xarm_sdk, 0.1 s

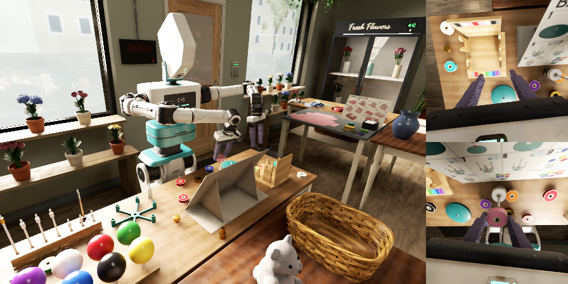R 394 75 195, -34 7 -94, -20 -98 0, 53. L 434 330 219, 15 1 -99, 10 -100 1, 68. Base. Camera 1175 -702 733, -68 63 -38, 67 74 3
right.set_servo_cartesian([393.7, 74.8, 194.6, -179.9, 20.2, -11.4])
right.set_gripper_position(354)
left.set_servo_cartesian([433.8, 330.3, 218.7, 179.7, -8.4, 5.7])
left.set_gripper_position(449)
base.move(0.0, 0.0, 0.0)

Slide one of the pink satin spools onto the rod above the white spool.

right.set_servo_cartesian([393.7, 73.8, 192.6, -180.0, 20.2, -11.4])
right.set_gripper_position(315)
left.set_servo_cartesian([433.4, 330.4, 218.2, 179.8, -8.4, 5.7])
base.move(0.1, 0.1, 0.0)
